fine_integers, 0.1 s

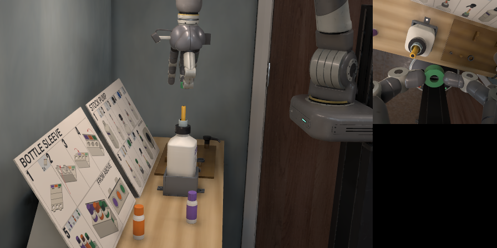R 518 63 306, 1 -2 -100, 5 -100 2, 23, tips 0 -25 157, 30 98 175, 0 22 159, -30 103 173. Camera 647 1449 575, -9 -96 -27, -100 9 3
51822,6348,30607,31231,856,109,2328,0,-2502,15729,3034,9806,17499,0,2156,15926,-3034,10297,17257

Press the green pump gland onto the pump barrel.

52487,9787,31697,31184,1401,-17,835,0,-832,14889,3034,9506,17599,0,-544,14326,-3034,9797,17557
